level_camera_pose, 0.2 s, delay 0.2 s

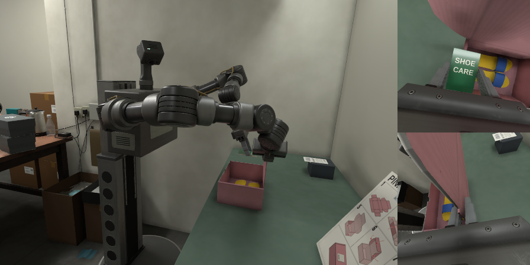R 268 289 849, 18 62 77, 97 0 -24, 8. L 249 339 1083, 39 91 -12, -31 1 -95, 59. Base. Camera 493, 1 23 97, 100 -3 0
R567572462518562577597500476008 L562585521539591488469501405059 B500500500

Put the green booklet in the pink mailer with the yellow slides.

R567572462518562576597500477006 L557597503540591487468501405053
